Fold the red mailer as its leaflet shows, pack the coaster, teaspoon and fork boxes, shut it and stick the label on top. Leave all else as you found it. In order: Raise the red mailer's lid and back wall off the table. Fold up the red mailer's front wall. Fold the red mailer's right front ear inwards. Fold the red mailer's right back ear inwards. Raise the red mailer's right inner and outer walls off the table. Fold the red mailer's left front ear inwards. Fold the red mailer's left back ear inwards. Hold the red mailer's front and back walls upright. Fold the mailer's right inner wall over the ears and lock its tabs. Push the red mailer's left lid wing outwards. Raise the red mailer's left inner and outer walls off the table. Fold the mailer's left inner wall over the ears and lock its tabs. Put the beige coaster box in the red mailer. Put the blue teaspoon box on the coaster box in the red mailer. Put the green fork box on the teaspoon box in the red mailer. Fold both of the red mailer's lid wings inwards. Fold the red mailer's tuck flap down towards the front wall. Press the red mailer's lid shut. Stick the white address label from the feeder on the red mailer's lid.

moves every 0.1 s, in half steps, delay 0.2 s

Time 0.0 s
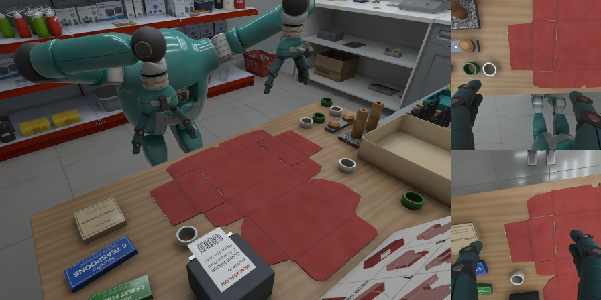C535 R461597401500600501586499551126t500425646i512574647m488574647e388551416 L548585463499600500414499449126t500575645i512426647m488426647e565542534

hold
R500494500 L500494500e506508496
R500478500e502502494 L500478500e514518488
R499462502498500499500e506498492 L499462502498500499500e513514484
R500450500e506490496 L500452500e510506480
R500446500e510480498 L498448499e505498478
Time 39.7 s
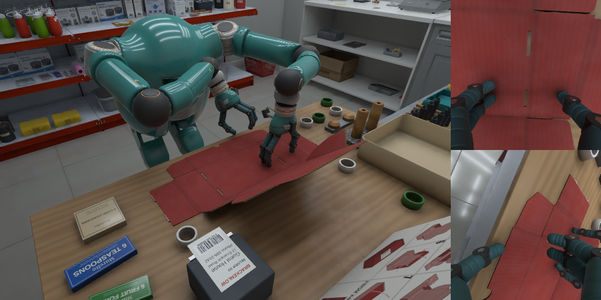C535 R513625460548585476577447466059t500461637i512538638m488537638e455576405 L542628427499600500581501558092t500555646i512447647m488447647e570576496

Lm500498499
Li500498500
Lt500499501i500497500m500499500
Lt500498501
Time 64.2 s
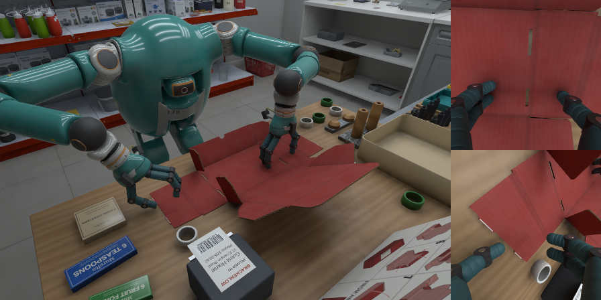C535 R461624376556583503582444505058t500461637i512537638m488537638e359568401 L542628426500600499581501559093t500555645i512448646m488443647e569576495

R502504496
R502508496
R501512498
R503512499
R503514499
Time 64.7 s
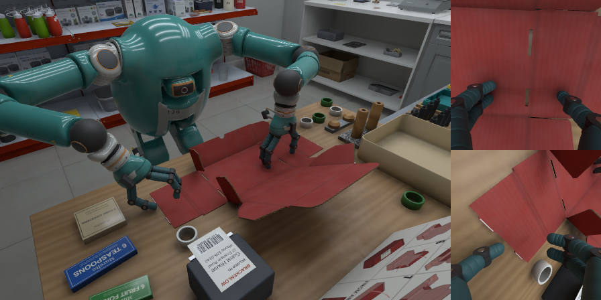C535 R461625376556583503583444505059t500461637i512537638m488537638e359569401 L542628426500600499581501559093t500555645i512448646m488443647e569576495

R501514498
R501502498
hold
R503500499t500498500
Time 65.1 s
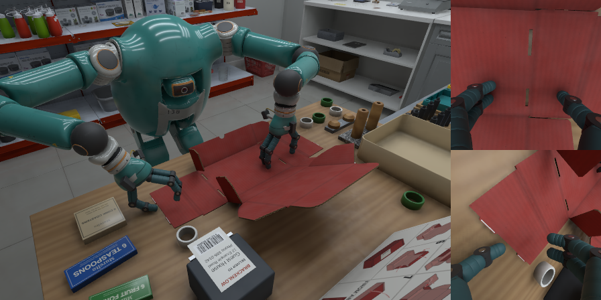C535 R461627376556583503583444505057t500463637i512537638m488537638e359570401 L542628426500600499581501559093t500555645i512448646m488443647e569576495

hold
Rt500499500
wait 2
R504502502
R509502504
R511502505
R511502505
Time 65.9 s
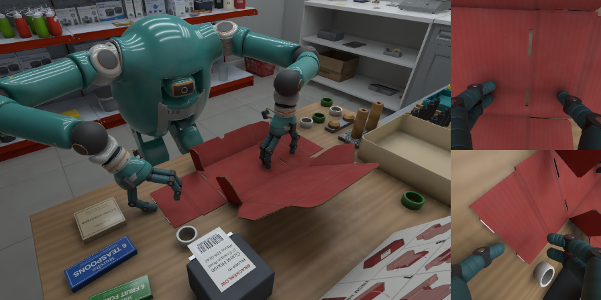C535 R461626376556583503583444505059t500461637i512537638m488537638e359570401 L542628426500600499581501559093t500555645i512448646m488443647e569576495

R511502505
R503502499500500500500
hold
hold
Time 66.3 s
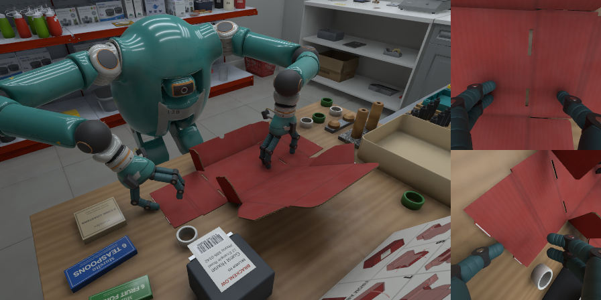C535 R463626377556583502583444505060t500460637i512537638m488537638e360570400 L542628426500600499581501559093t500555645i512448646m488443647e569576495

Rt500501501
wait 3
R507504503503500499500t500501500
R511504505
R512506507
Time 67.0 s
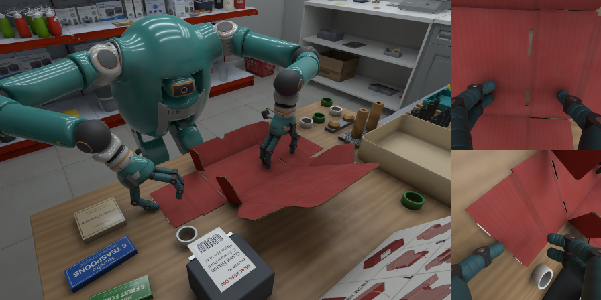C535 R462626377556583503583444505059t500461638i512537638m488537638e360570400 L542628426500600499581501559093t500555645i512448646m488443647e569577495

R512506507t500503500
R512506507
hold
R510504508t500506500
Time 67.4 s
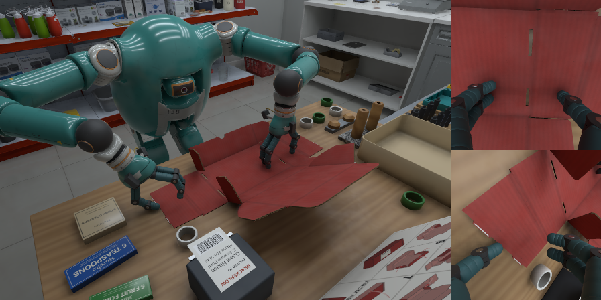C535 R463626377555583503583445506062t500458637i512537638m488537638e361571400 L542628426500600499581501559093t500556645i512448646m488443647e569577495

R510500508
R510498506t500507500
R508494506t500508499
R509490504t500509499
R509486504t500510498
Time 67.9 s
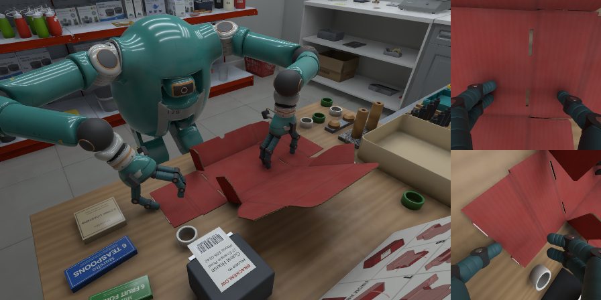C535 R463626377555583503583445506063t500457638i512537638m488537638e361571400 L542628426500600499581501558093t500556645i512448646m488443647e569577496

R511480505t500511498
R512474507t500512498
R514468508t500512498
R518468510t500512498
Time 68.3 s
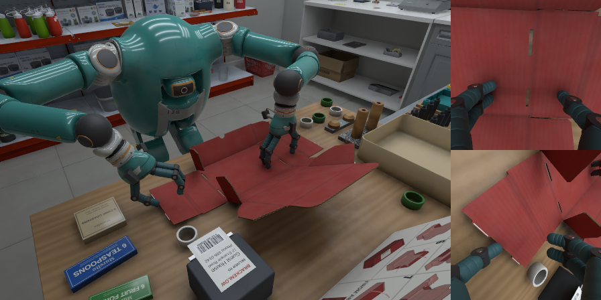C535 R463622377555583503583445506062t500458638i512537638m488537638e361569400 L542628426500600499581501558093t500556645i512448646m488443647e569577496

R517480507
R511494505
hold
Rt500504500
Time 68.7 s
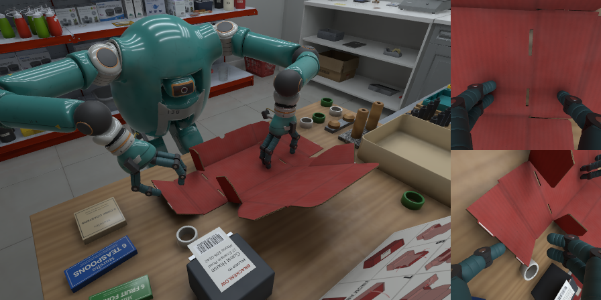C535 R465616379555583503583445505056t500464636i512537638m488537638e361568399 L542628426500600498581501558093t500556645i512448646m488443647e569577496

Rt500502500
R508500501
R515482506t500501500
R523464512t500501500
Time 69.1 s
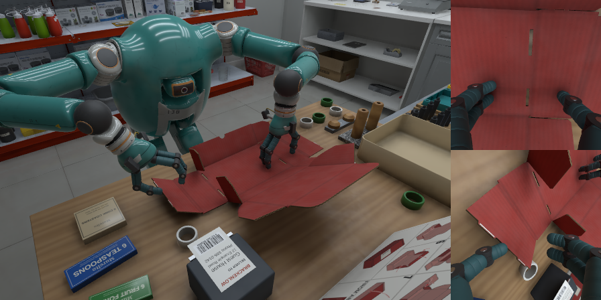C535 R465616379556583503583444505055t500465636i512537638m488537638e361567399 L542628426500600499581501558093t500556645i512448646m488443647e569577496

R530462517t500500501
R533470520t500500501
R531482519
R529492519t500501500
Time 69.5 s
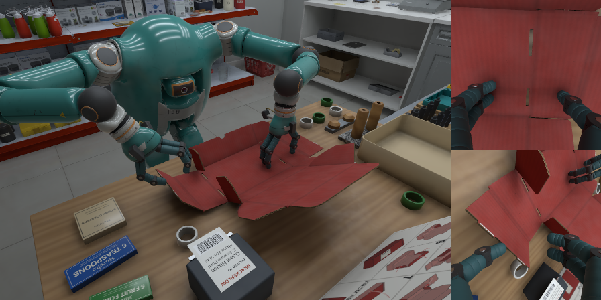C535 R469609381556583503583444505057t500463637i512537638m488537638e364567398 L542628426500600499581501558093t500556645i512448646m488443647e569577495

R529498519t500499500
R526502515
R506504500
R483508484
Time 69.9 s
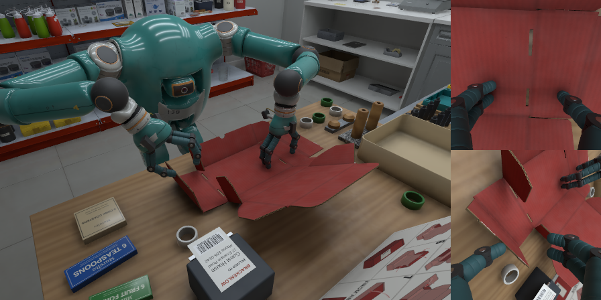C535 R474606385556583503583444505057t500463637i512537638m488537638e369569395 L542628426500600499581501558093t500556645i512448646m488443647e569577495

R465518470
R456528465
R454538466501502492500e451478529
R457546469502500484500
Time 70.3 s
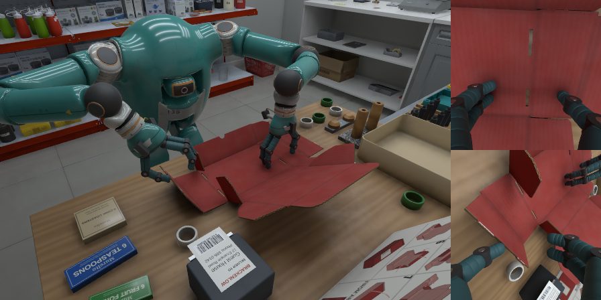C535 R469609382556583504583444505058t500462637i512537638m488537638e366568397 L542628426500600499581501558093t500556645i512448646m488443647e569576495

R474550485503490477500t500499500
R497548503504482476500
R521534517501480481500 L501528503
R534522527500482489500
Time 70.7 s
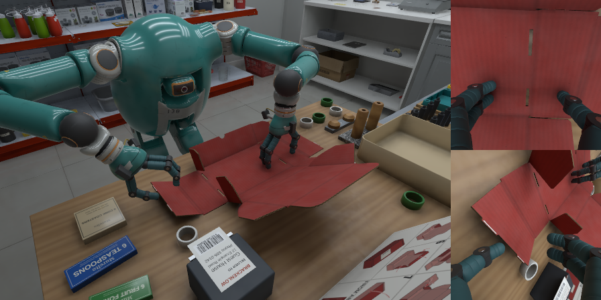C535 R462618378566575508574433507059t500461637i512537638m488537638e356566403 L542628426500600498581501558093t500556645i512448646m488443647e569576496

R538506529500486494500
R533492525501490498500
R530476521500490504500
R529460519499490508500t500501500
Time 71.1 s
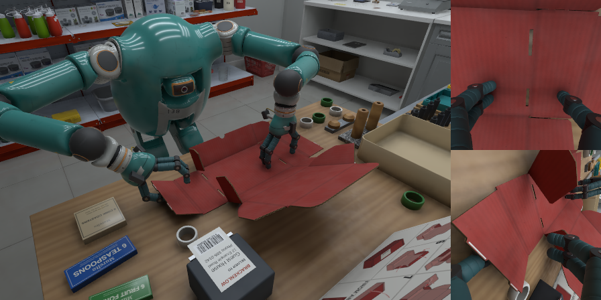C535 R469621384571569517567427515059t500461637i512537638m488537638e358574402 L542628426500600499581501558093t500556645i512448646m488443647e569576496

R533452520498490510500
R536450523498492510500
R542452528499492508500
R547458533497490507500t500503499
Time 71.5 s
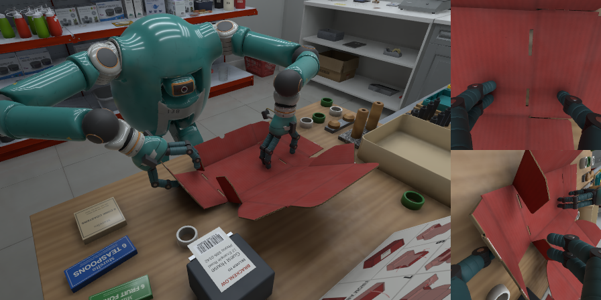C535 R475613388565573521570432521060t500460637i512537638m488537638e364574398 L542628426500600499581501558093t500556645i512448646m488443647e569576496

R552466537496490509500e565494473
R554474537498492510500e569494474
R557484541499492508500t500502500e569500479
R559492542497490507500 L501526503
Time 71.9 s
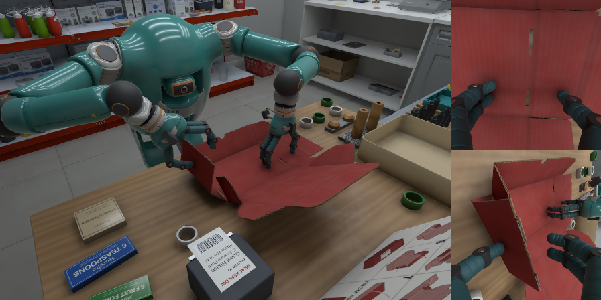C535 R485604396559578523573437528059t500461637i512537638m488537638e376573392 L542628426500600498581501558093t500556645i512448646m488443647e569576495

R556502538497490507500
R552510537497492507500
R547516533496492509500
R541520528495492507500
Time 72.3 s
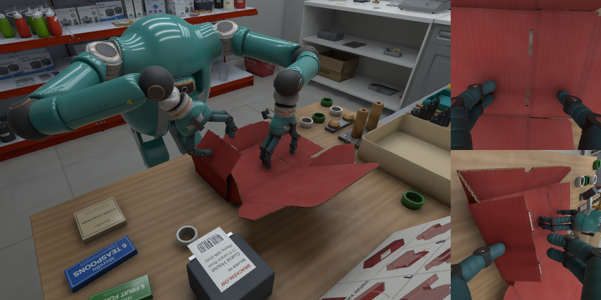C535 R496602405552582525574442534058t500462637i512537638m488537638e392574388 L542628426500600499581501558093t500556645i512448646m488443647e569576495

R524514516498494504500t500500501
R509506504
R503504499500500500500
Rt500499500
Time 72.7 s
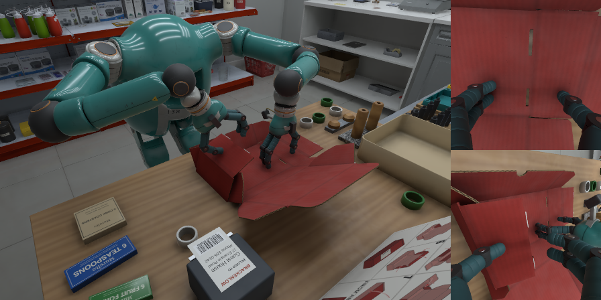C535 R503605410547584526575446540058t500462637i512537638m488537638e403575388 L542628426500600499581501558093t500556645i512448646m488443647e569576495

hold
R504500500
R515476506
R526450515t500499501
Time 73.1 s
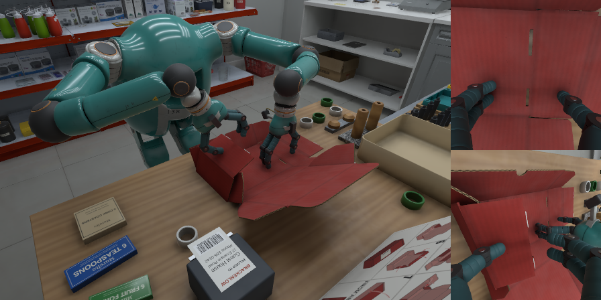C535 R503605410547585525575447540058t500462637i512537638m488537638e404575388 L542628426500600499581501558093t500556645i512448646m488443647e569576495

R531438519
R528444516498500504500 L503524503t500496500i500501501
R514476502486494522500 L503510503t500492501i500504501m500503501
R499512487474488541500t500500499 L501492503t500487501i500510501m500507501
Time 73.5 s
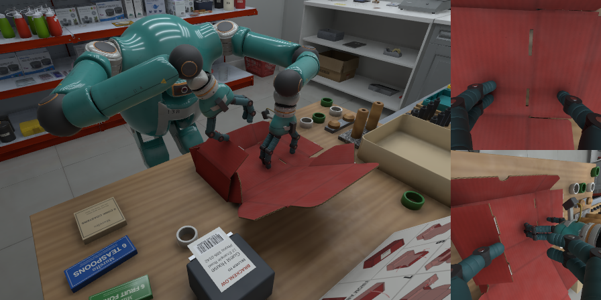C535 R508594414547585525575447540059t500461638i512537638m488537638e410571388 L542628426500600499581501558093t500556645i512448646m488443647e569576495

R492530482469486550500e577452517 L502474501t500479500i500517500m500515501
R490542483469486550500e576464521 L499460502t500476497i500520499m500518500
R485568483475490539500e554494516 L499460513497496503500t500480496i500517498m500517499
R486574486484494524500 L500472515494496504500t500513500i500490500m500497499
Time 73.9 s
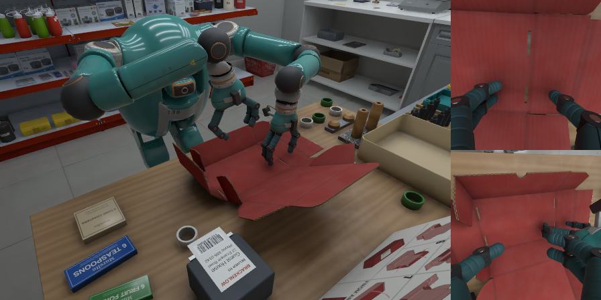C535 R507597411517598511582479554059t500461637i512537638m488537638e424562390 L542624426500600499581500559066t500539646i512460646m488453648e569575495

R492542492 L501488507497498503500
Li500485501
R500500500
R498518499500500500500 L500498511497498503500t500499500i500501500m500501500
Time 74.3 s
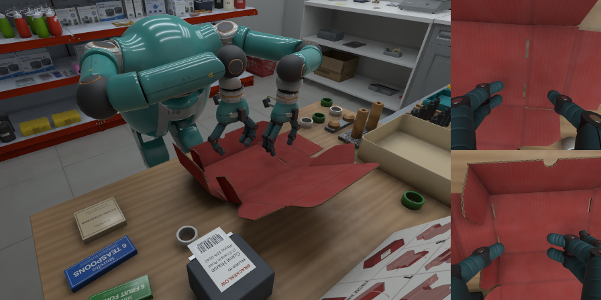C535 R504608409502600502581497558059t500461637i512537638m488537638e431562392 L542620428498600497580504560071t500544645i512457647m488455647e571573498

R494574498497498503500 L500488541486490514500t500498500i500502500
R493614497496498505500 L501482570477482523500t500497499i500502499m500502499
R497598501 L504484584476478527500t500492500i500505500m500506500
R500558500 L503488586475478529500t500496496i500505495m500505496
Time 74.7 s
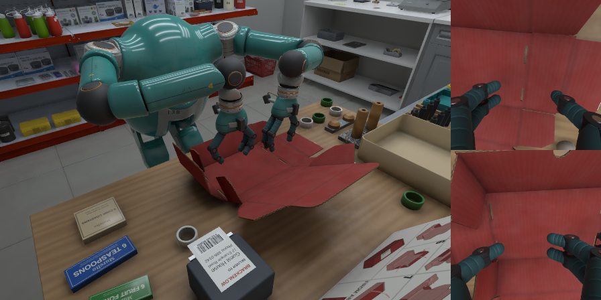C535 R503619408500600501581499559059t500461637i512537638m488537638e431566391 L542618434492599489576513564074t500546645i512455647m488455647e574573504

R500526500 L501490587473480528500t500495500i500504500m500504500
L499494586473480528500t500503499i500499499m500499499
L492504583475480529500t500498494i500502494m500502494e482436657
L481514572479482524500t500494498i500504499m500504499
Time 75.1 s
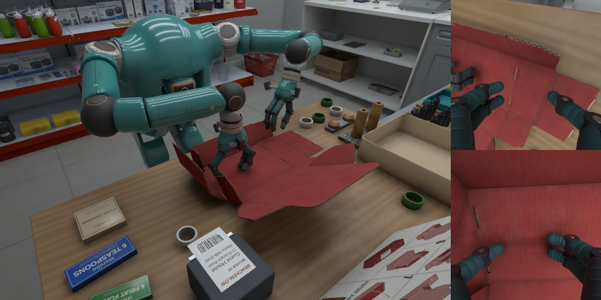C535 R503630408500600500581500559059t500461637i512537638m488537638e430574392 L542615452477592467560540569063t500540644i512460645m488460645e581572536

L471524540488490512500t500501499i500499499m500499499
L469528511496498505500t500499498i500499500m500499500
L482518497t500494499i500506498m500506498
Lt500503500i500499499m500499499
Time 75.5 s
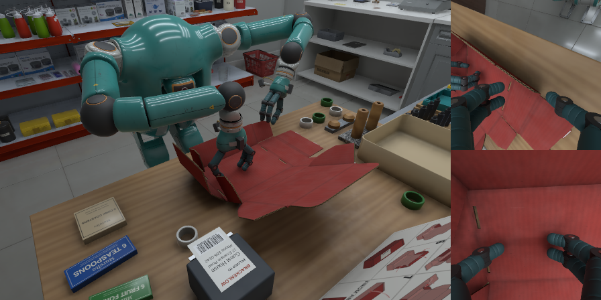C535 R503630408500600500581500559059t500461637i512537638m488537638e430574392 L537618464469583453547556569060t500539641i512461643m488461643e577560562

Lt500501499i500499500m500499500
Lt500495498i500503499m500503499
Lt500500497i500500497m500500497
Lt500498500i500502499m500502499
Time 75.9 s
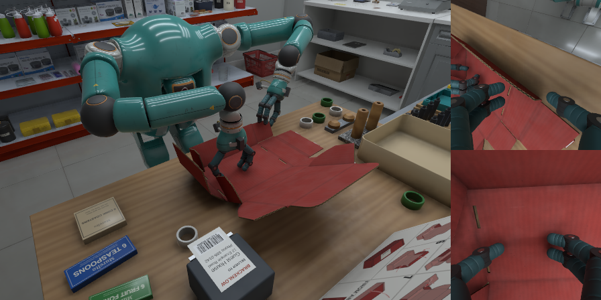C535 R503630408500600500581500559059t500461637i512537638m488537638e430574392 L535620464469583453546556569057t500537639i512463641m488463641e577562561

R499500502 L502502501t500506501i500497499m500497499
Lt500501501i500500499m500500499
L500502500t500496499i500504499m500504499
R498500499 Lt500501498i500499499m500499499
hold
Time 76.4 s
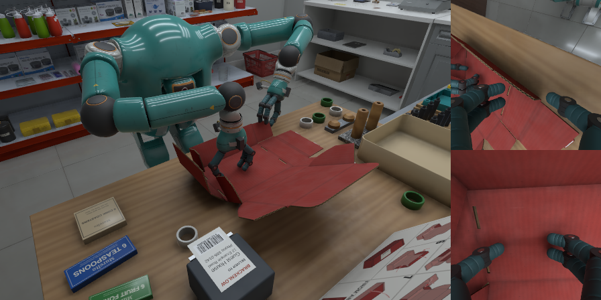C535 R503630408500600500581500559059t500461637i512537638m488537638e430574392 L536620464469583453547556569058t500538639i512463639m488463639e577562561

hold
R500504500
R500510500
R500514500
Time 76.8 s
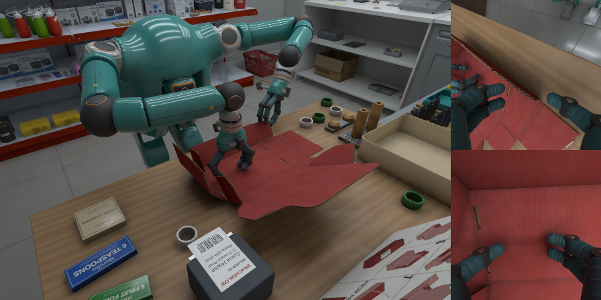C535 R503630408500600500581500559059t500461637i512537638m488537638e430574392 L536620464469583453546556569059t500538637i512463638m488463639e577562561

R500516500
R500518500
R500522500t500501501
Ri500501501
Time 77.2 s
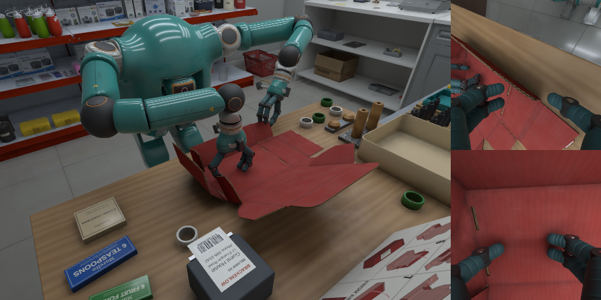C535 R503631408500600500581500559059t500461636i512537638m488537638e430574392 L535620464469583453547556569060t500539637i512462638m488462639e577562561

Rm500501501
Rt500502502
hold
Rt500502502i500502501
R500524500t500502502m500501501 L482500482
R500526500i500502502 L456498460
L469490450
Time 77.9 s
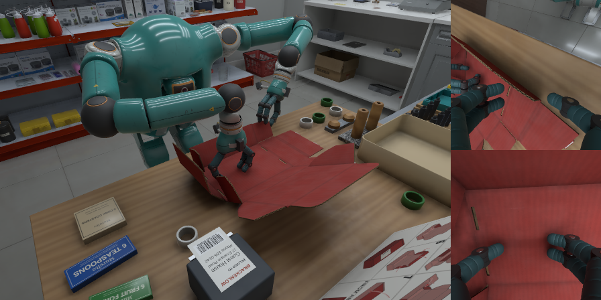C535 R503631408500600499581500559060t500460636i512537637m488537638e430574392 L535620463469583453546556569060t500539637i512462638m488462639e577562561

Rt500503502 L507478453
L523470451500504500500
L517468444500512500500
Rt500503502 L496470438500520500500t500499500
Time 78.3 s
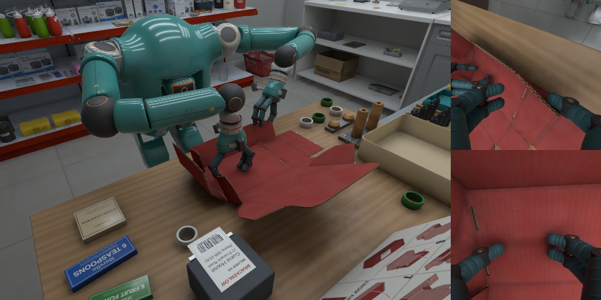C535 R503631408500600499581501559060t500461637i512537638m488537638e430574392 L531617454469583454547556569060t500539637i512462638m488462639e580572550

L476474434500526500500
Ri500503502m500502501 L458484439500528500500t500498500
Rt500503502 L446494452500528500500t500497500
L439504470500524500500
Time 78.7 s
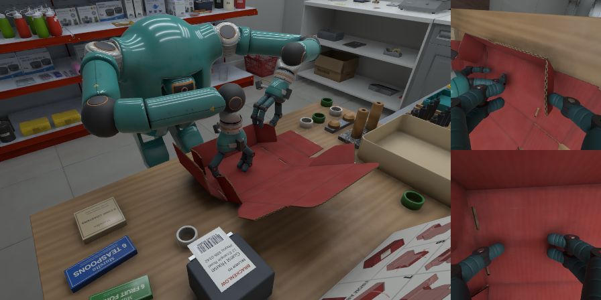C535 R503631408500600499581501559059t500461637i512537638m488537638e430574392 L528610441461583459557556560061t500540637i512462638m488462639e581577534

L435514484500520500500
L436522497500512500500t500498500
R500526500 L442528510e492512482
L460522512
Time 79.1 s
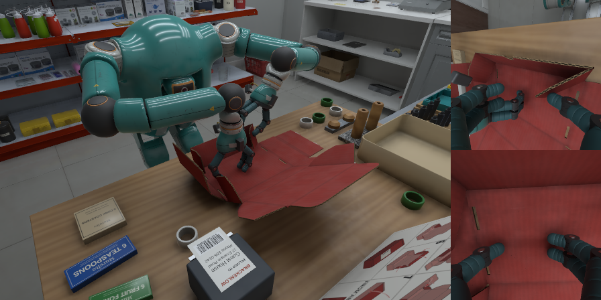C535 R503631408499600499581501559059t500461637i512538638m488538638e430574392 L515612436455583467567556550059t500538637i512462638m488462639e578581518

hold
L522492494
L561474484
L578472494t500501500
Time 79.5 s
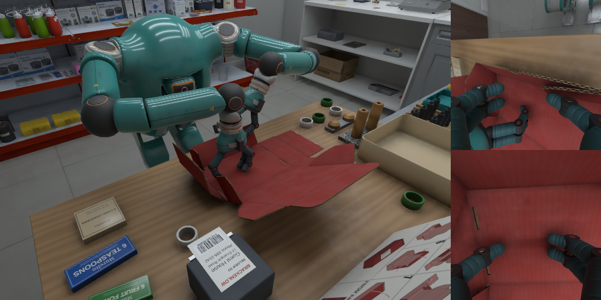C535 R503631408500600499581501559059t500462637i512538638m488538638e430574392 L508615437455583467567556549058t500537637i512462638m488462639e576583515

L579480513
Rm500501500 L565486536
L549486549t500501500
Rt500502501 L555496525496504498500
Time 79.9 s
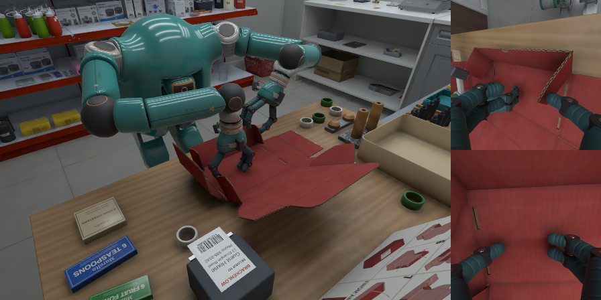C535 R503631408500600499581501559059t500462637i512538638m488538638e430574392 L523610439455583467567556549059t500538637i512462638m488462639e579580522

L572510482490510498500
L585520457486514496500
L589522452484514496500
L589520452484512496500e497514481
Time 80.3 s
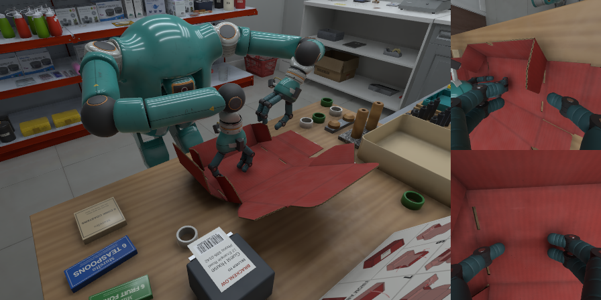C535 R503631408500600499581501559059t500462637i512538638m488538638e430574392 L537609441454582465569558543059t500538637i512462638m488462639e580578532

Rt500501501 L589520452486512496500e495512474
Rm500500501 L589520452484512496500e493514465
Rm500500501 L589522452484512496500e491516459
Rm500500501 L572534452486510496500e489518454
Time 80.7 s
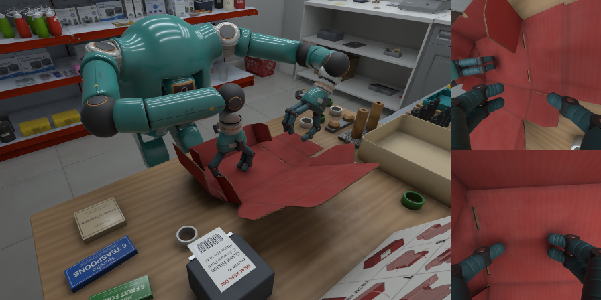C535 R503631408500600499581501559059t500461637i512538638m488538638e430574392 L556613431452578461574560529059t500538637i512462638m488462639e579582528

Rm500501500 L543550449491508496500
Rm500501500 L498546447493506497500
Rm500501500 L453528446496502498500
Rm500500501 L446498469502498501500
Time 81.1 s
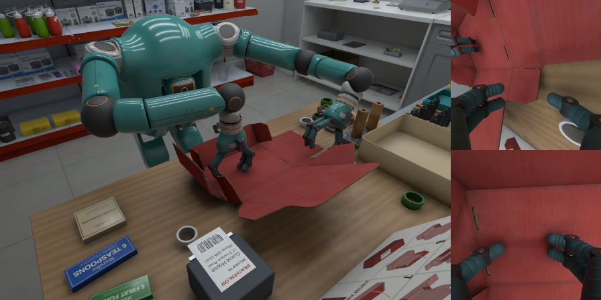C535 R503631408500600500581500559059t500461637i512537638m488538638e430574392 L568621421450576457577561518059t500539637i512462638m488462639e577586517

Rm500500501 L465468501509498504500
Ri500503502m500499500 L476452516515496506500
L468448510517494507500
L450454495520488504500
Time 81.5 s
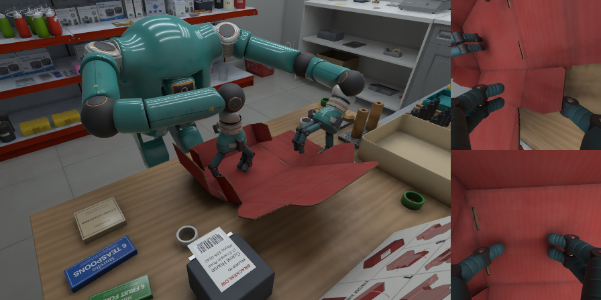C535 R503631408500600500581500559059t500461637i512537638m488538638e430574392 L559618417449576460576562520060t500539637i512462638m488462639e575587512

L438462477523482501500
Rm500501500 L437478463522482498500e485470448
Rt500502502 L443494455518486499500t500498499
Ri500504502 L452508450511486500500
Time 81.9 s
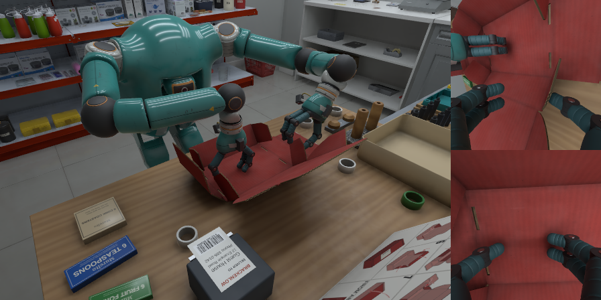C535 R503631408500600500581500559059t500461637i512537638m488538638e430574392 L547609415451581466572559537061t500540637i512462638m488462639e574581508

L459522446504486502500t500497499
Rt500502501m500499500 L473536445502490501500
Rm500499500 L485546448
L494536463
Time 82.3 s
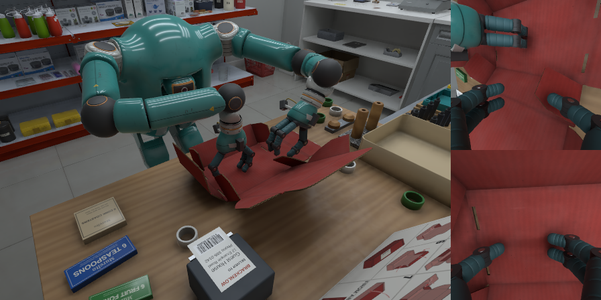C535 R503631408500600499581501559059t500461637i512538638m488538638e430574392 L538612404455583468567556548059t500538636i512462638m488462639e569579497

Lt500500501
Rt500502501 L508486516
L518460546t500501501
L532456559
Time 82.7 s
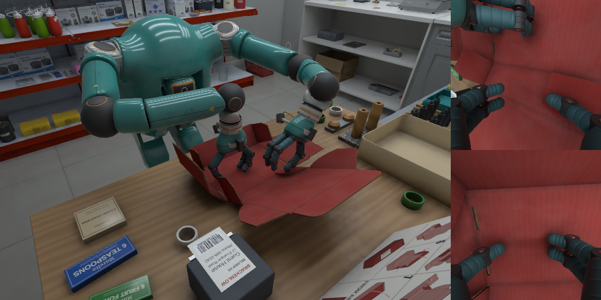C535 R503631408500600500581500559059t500461637i512538638m488538638e430574392 L536617399455583468567555549058t500537637i512462638m488462639e565582490

L549468555t500501500e533482555
L562484539e524484542
L569494522t500501501i500499501m500500501
L563482520504494506500t500501501
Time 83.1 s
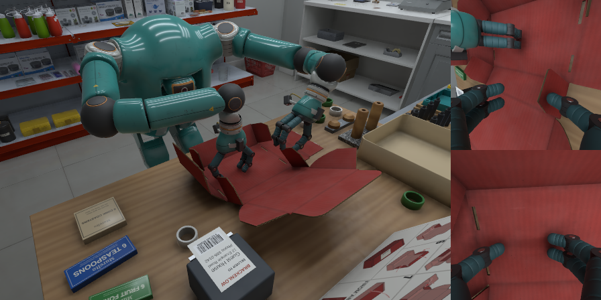C535 R503631408500600500581500559059t500461637i512538638m488538638e430574392 L544608411456583467567555549059t500538637i512462638m488462639e572579501

L555462534512486512500t500501501i500499502m500499502
L538470539523476518500t500502502i500499502m500498502
L520496536531468526500
L508518534533462529500t500502503i500498503m500498503
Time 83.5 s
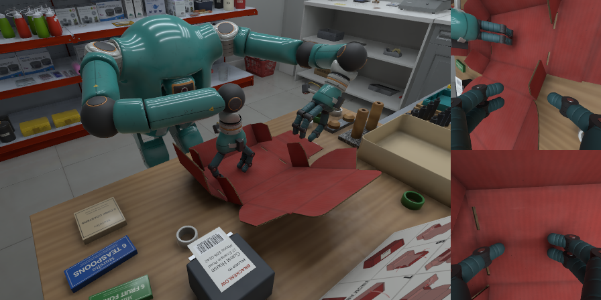C535 R503631408500600500581500559059t500461637i512538638m488538638e430574392 L556602417453582468560556557062t500540638i512461640m488461640e575575506

L503522529535460532500t500500501i500499501m500499501
L501524529535460532500t500502504i500497504m500497504e507510525
L501526529535460532500t500501501i500499501m500500501e507508529
L499528530535460532500t500504504i500497504m500497504
